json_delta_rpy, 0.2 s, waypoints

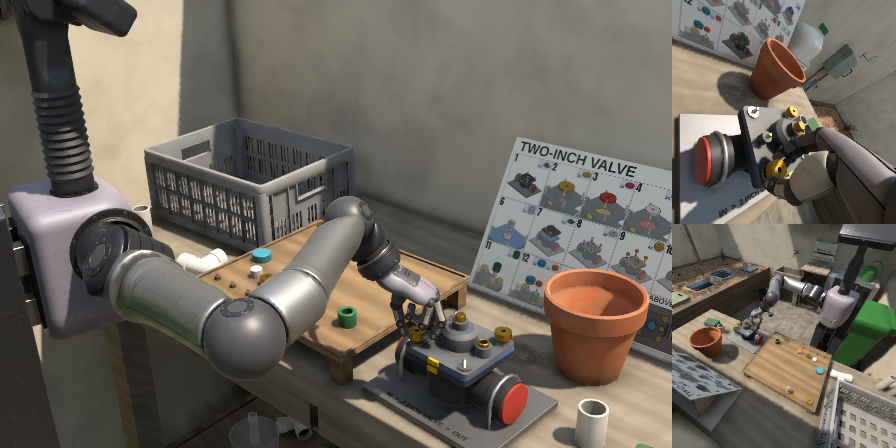R 428 -335 124, -1 1 -100, 67 -74 -2, 18, tips 12 24 104, 20 54 105, 5 55 105, -8 37 47. Base. Camera -179 -1133 768, 47 78 -42, 85 -53 -4

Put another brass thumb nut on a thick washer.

{"arm": {"position": {"x": 0.7, "y": -0.9, "z": -0.7}, "rotation": {"roll": -0.5, "pitch": -0.3, "yaw": -36.0}, "grip": 0.04, "thumb": {"thumb_x": 1.8, "thumb_y": 17.7, "thumb_z": -5.8}, "index": {"index_x": -1.6, "index_y": -8.6, "index_z": -2.5}, "middle": {"middle_x": 0.5, "middle_y": -8.3, "middle_z": -2.3}, "ring": {"ring_x": 0.0, "ring_y": 0.1, "ring_z": 0.0}}, "base": {"forward": -0.1, "left": 0.0, "turn_left": 0.0}}
